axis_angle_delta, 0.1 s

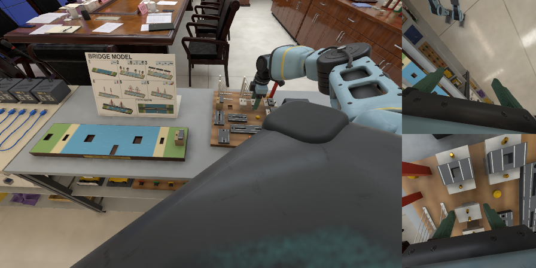R 459 -657 860, 0 1 -100, -73 68 1, 64. L 358 303 1181, 0 0 -100, 0 100 0, 110. Base. Head -38 51. Camera 127 -47 1388, 50 -39 -78, -61 -79 0

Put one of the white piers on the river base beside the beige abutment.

right position: 0.0 0.0 0.0; gripper: 2.4
left position: 0.0 0.0 0.0
base: 0.0 0.0 0.0
